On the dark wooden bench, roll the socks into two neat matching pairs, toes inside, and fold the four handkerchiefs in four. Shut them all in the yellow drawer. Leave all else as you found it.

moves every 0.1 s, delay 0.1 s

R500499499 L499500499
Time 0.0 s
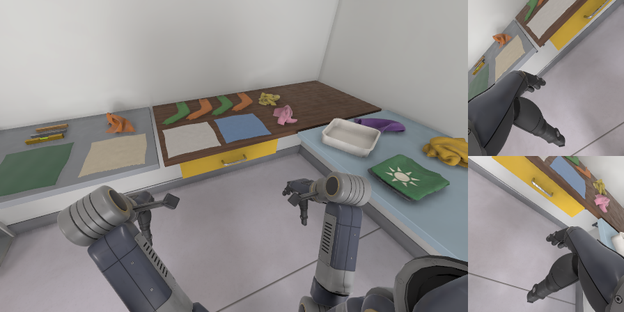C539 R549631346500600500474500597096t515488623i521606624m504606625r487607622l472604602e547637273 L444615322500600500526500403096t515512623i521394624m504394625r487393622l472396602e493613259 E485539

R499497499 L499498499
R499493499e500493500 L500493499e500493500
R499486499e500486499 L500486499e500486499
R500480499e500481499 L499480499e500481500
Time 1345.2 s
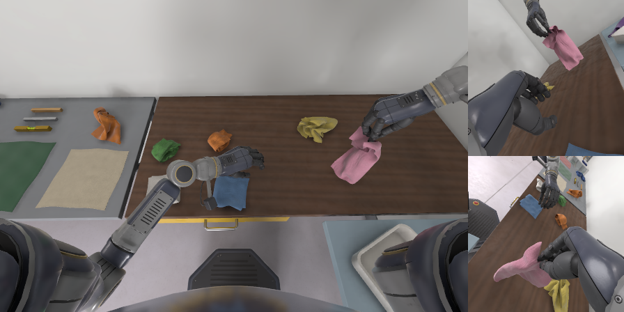C558 R596605332501600500400501506000t513543624i522551626m502550625r488547622l473549609e626566259 L516638323552583521423556469035t515478624i521428625m504428625r488427622l472426609e422628248 E500557

hold
hold
hold
hold
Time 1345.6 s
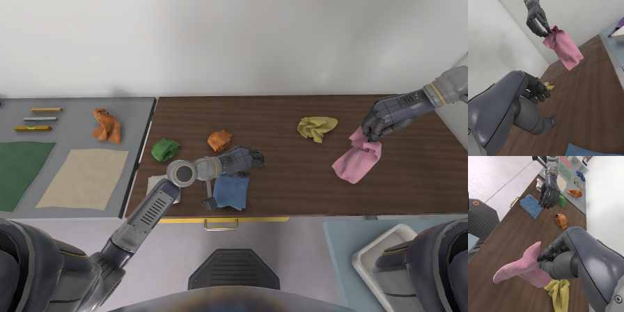C558 R596605332501600500400501506000t513543624i522551626m502550625r488547622l473549609e626566259 L516638323552583521423556469035t515478624i521428625m504428625r488427622l472426609e422628248 E500557

hold
R497501499500501500500
R494504498500503500500
R494505497500504500500e501500495
R494504497500504500500
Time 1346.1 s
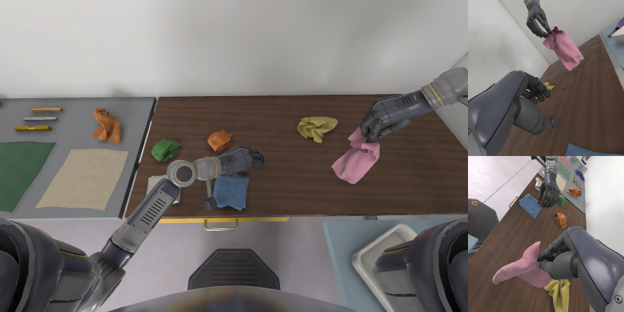C558 R595607332501600500400501509000t513543624i522551626m502550625r488547622l473549609e626567258 L516638323552583521423556469035t515478624i521428625m504428625r488427622l472426609e422628248 E500557

R494505497500505500500
R495506498500505501500
R496506498500505501500
R496507498500505500500
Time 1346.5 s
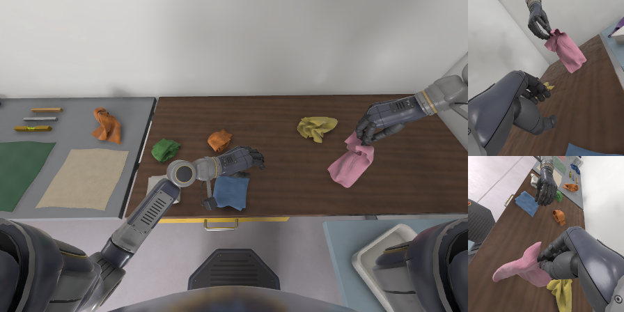C558 R593609331500600499401500516000t514544624i522551626m502550625r488547622l473549609e626569256 L516638323552583521423556469035t515478624i521428625m504428625r488427622l472426609e422628248 E500557

R498508497500504500500
R500509497501502500500
R502511497
R504512498
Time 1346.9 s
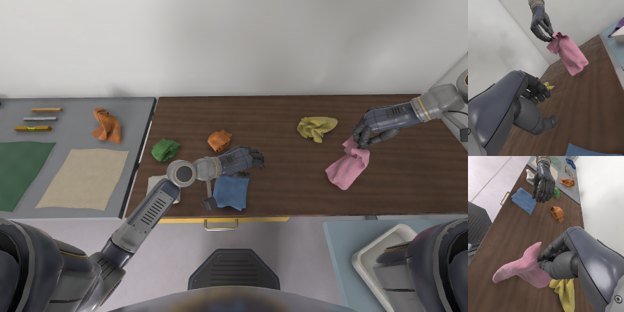C558 R593613330500600500402500520000t514544624i522551626m502550625r488547622l473549609e626572253 L516638323552583521423556469035t515478624i521428625m504428625r488427622l472426609e422628248 E500557

R507512498
R508512498
R509511498e500501500
R510510498500499500500
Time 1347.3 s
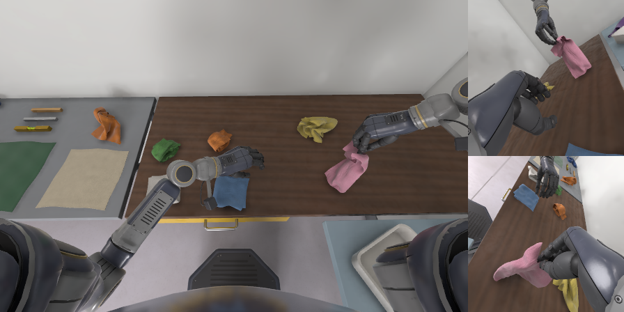C558 R597619330499600500402500520000t514544624i522551626m502550625r488547622l473549609e625574252 L516638323552583521423556469035t515478624i521428625m504428625r488427622l472426609e422629248 E500557

R511510499
R512511499500499499500
R513510499500498499500
R514510498500498500500
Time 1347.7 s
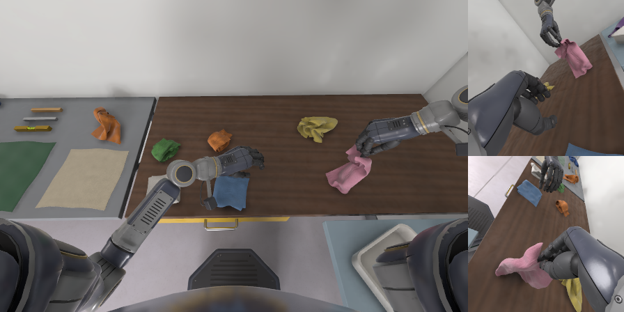C558 R602624330500600500402500519000t514544624i522551626m502550625r488547622l473549609e625575253 L516638323552583521423556469035t515478624i521428625m504428625r488427622l472426609e423628248 E500557

R515510498500498500500
R515510499
R513510499500498500500
R513510498500497500500
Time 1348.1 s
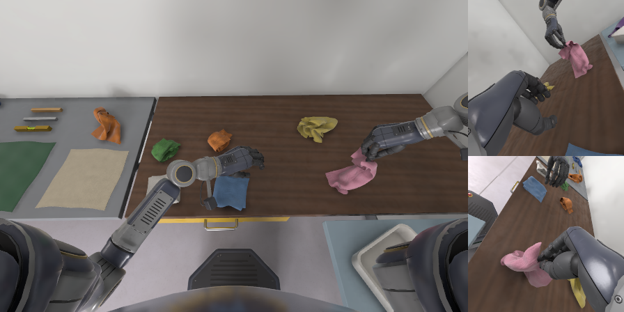C558 R609629330500600500401500516000t513544624i522551626m502550625r488547622l473549609e624577255 L516638323552583521423556469035t515478624i521428625m504428625r488427622l472426609e422628248 E500557

R513509498500497499500e499499506
R512509499500497499500e499497507
R512509499500497500500
R511509498500497500500
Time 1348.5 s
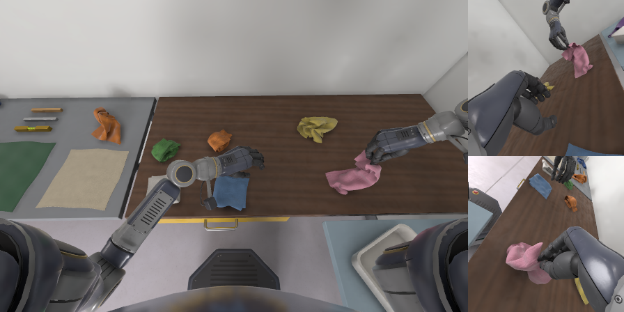C558 R615634329500600499401500511000t513544624i522551626m502550625r488547622l473549609e624577258 L516638323552583521423556469035t515478624i521428625m504428625r488427622l472426609e422628248 E500557

R510508498500497500500
R509507498
R509506499501498499500
R508506499501498499500
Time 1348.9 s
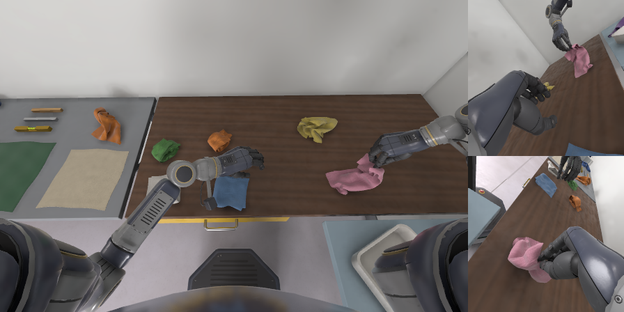C558 R620638329500600499400500508000t513544624i522551626m502550625r488547622l473549609e623578260 L516638323552583521423556469035t515478624i521428625m504428625r488427622l472426609e422628248 E500557

R507506498500499500500
R506506498
R505505499
R504505499
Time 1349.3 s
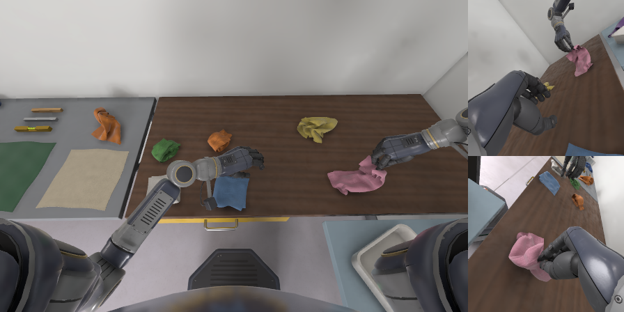C558 R623641329500600500400500506000t513544624i522551626m502550625r488547622l473549609e622579262 L516638323552583521423556469035t515478624i521428625m504428625r488427622l472426609e422628248 E500557

R504504498
R504504498
R504504499
R503503499
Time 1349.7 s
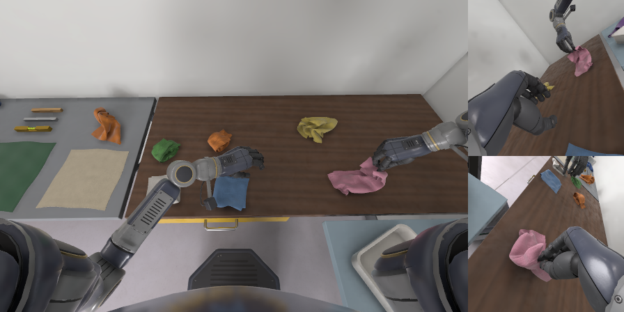C558 R626643328500600500400500506000t513544624i522551626m502550625r488547622l473549609e622580264 L516638323552583521423556469035t515478624i521428625m504428625r488427622l472426609e422628248 E500557

R501501499
hold
R499499499
hold
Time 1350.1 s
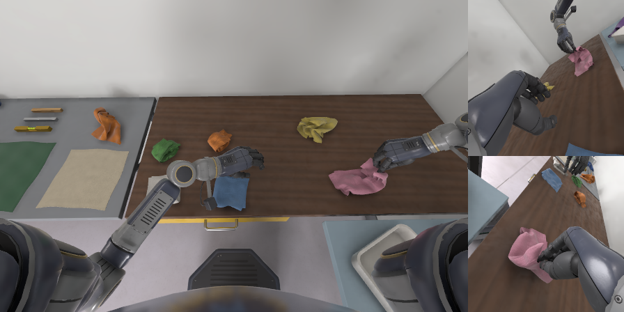C558 R626644328500600500400500506000t513544624i522551626m502550625r488547622l473549609e621580264 L516638323552583521423556469035t515478624i521428625m504428625r488427622l472426609e422628248 E500557

hold
hold
R497498499
R494498499500499501500
R492497499500499502500
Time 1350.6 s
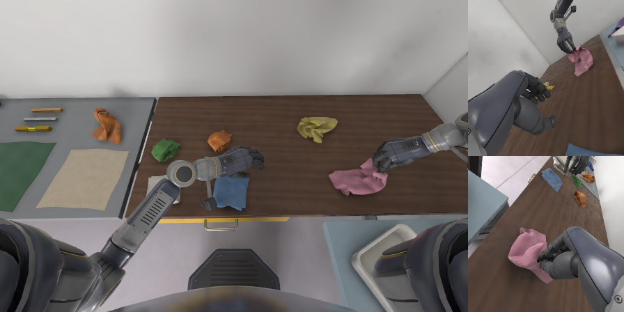C558 R625644328499600500400499505000t513544624i522551626m502550625r488547622l473549609e621580264 L516638323552583521423556469035t515478624i521428625m504428625r488427622l472426609e422628248 E500557

R491497500500499502500
R490498500500499502500
R489498500501499502500e501499499
R487497499501499503500
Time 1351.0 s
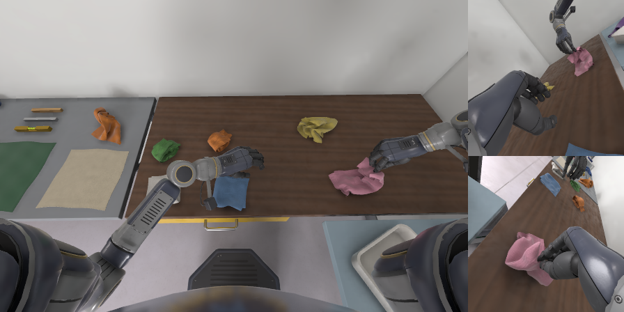C558 R621643329496600500400496504000t513544624i522551626m502550625r488547622l473549609e622581263 L516638323552583521423556469035t515478624i521428625m504428625r488427622l472426609e422629248 E500557

R486497499500499503500
R485498499500498504500
R484499500501498504500
R481499500500498504500
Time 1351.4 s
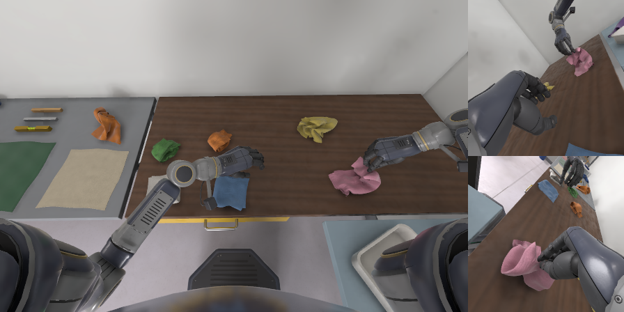C558 R615643329491600500400491501000t513544624i522551626m502550625r488547622l473549609e621582263 L516638323552583521423556469035t515478624i521428625m504428625r488427622l472426609e422628248 E500557

R479499500500498504500
R478500500500498504500
R478501499500498504500e498505499
R480501499500498504500e499502500
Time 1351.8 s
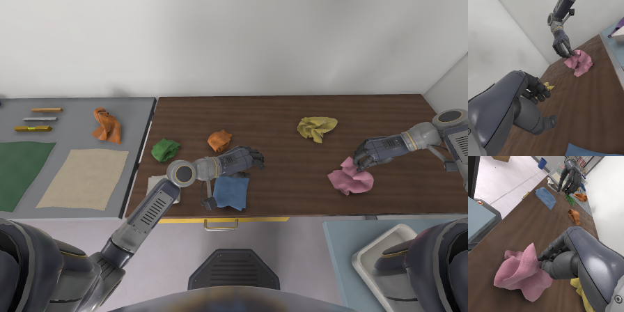C558 R605643329485599500401485498000t513544624i522551626m502550625r488547622l473549609e620585262 L516638323552583521423556469035t515478624i521428625m504428625r488427622l472426609e422628248 E500557

R484501499500499503500e498504501
R489501499500499503500
R493502499500499503500
R496505499500499503500
